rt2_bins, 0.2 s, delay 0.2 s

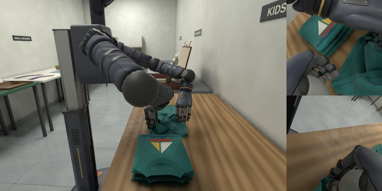R 290 -148 45, 0 0 -100, -40 92 0, 0, tips 15 39 125, 20 52 126, 4 54 126, -13 48 122, -28 49 109. L 444 -159 83, 3 6 -100, 49 87 7, 33, tips 15 -23 124, 21 -70 126, 4 -71 125, -13 -71 122, -28 -74 109. Base. Camera 181 -907 443, 9 95 -29, 99 -10 -2

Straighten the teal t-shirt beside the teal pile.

0 121 130 133 128 128 123 255 128 128 128 128 128 128 128 128 128 128 128 128 128 128 128 124 129 126 133 124 122 168 128 128 128 128 128 128 128 128 128 128 128 128 128 128 128 128 128 128
